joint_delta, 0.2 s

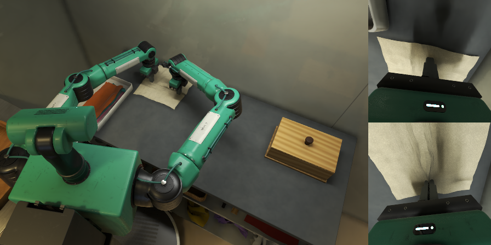R joints 92 28 -105 74 -85 76 -24, 708 -181 13, 1 0 -100, 94 -35 1, 2. L joints 84 -4 -91 34 87 -84 -72, 769 -18 13, 0 -1 -100, 94 -35 0, 0. Torso joints 542. Base. Camera -203 -361 1132, 54 9 -84, 16 -99 -1

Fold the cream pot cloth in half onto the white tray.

R498500500498500499499501 L498499500496500503497503 B500500500
